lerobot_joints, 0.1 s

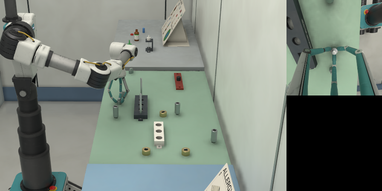R joints 68 4 -83 78 -113 90 111, 458 151 24, 0 0 -100, -79 62 0, 22, tips 0 -18 199, 15 9 200, -15 8 200. Torso joints 402. Base. Camera 588 -2001 1109, 0 90 -44, 100 0 0
{"j1.pos": 68.3, "j2.pos": 4.3, "j3.pos": -82.9, "j4.pos": 78.4, "j5.pos": -113.3, "j6.pos": 90.2, "j7.pos": 110.8, "grip.pos": 13, "thumb_x.pos": 0.0, "thumb_y.pos": -18.4, "thumb_z.pos": 199.3, "index_x.pos": 15.4, "index_y.pos": 8.7, "index_z.pos": 200.2, "middle_x.pos": -14.6, "middle_y.pos": 8.3, "middle_z.pos": 200.0, "t1.pos": 401.7, "forward.pos": 0.0, "left.pos": 0.0, "turn_left.pos": 0.0}

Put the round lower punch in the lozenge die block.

{"j1.pos": 68.5, "j2.pos": 4.3, "j3.pos": -82.8, "j4.pos": 78.5, "j5.pos": -113.3, "j6.pos": 90.3, "j7.pos": 110.9, "grip.pos": 3, "thumb_x.pos": 0.0, "thumb_y.pos": -0.8, "thumb_z.pos": 193.8, "index_x.pos": -4.7, "index_y.pos": -2.8, "index_z.pos": 191.7, "middle_x.pos": 4.5, "middle_y.pos": -3.2, "middle_z.pos": 191.4, "t1.pos": 401.7, "forward.pos": 0.0, "left.pos": 0.0, "turn_left.pos": 0.0}
